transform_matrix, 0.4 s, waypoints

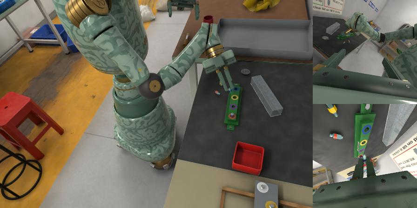R 493 -290 79, 32 -70 -64, 94 15 30, 10. L 334 48 199, 7 -96 -28, -94 -16 31, 110. Base. Camera 398 -884 682, -20 64 -74, 98 10 -18
right matrix: 0.107 0.942 0.317 0.493 0.701 0.155 -0.696 -0.290 -0.705 0.297 -0.645 0.079; gripper: 0.010
left matrix: 0.345 -0.936 0.065 0.334 -0.240 -0.155 -0.958 0.048 0.908 0.315 -0.278 0.199; gripper: 0.110
base: 0.000 0.000 0.000

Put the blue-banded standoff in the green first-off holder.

right matrix: -0.098 0.959 0.267 0.510 0.562 0.274 -0.781 -0.282 -0.822 0.074 -0.565 0.066; gripper: 0.007
left matrix: 0.344 -0.937 0.065 0.334 -0.240 -0.155 -0.958 0.048 0.908 0.314 -0.278 0.200
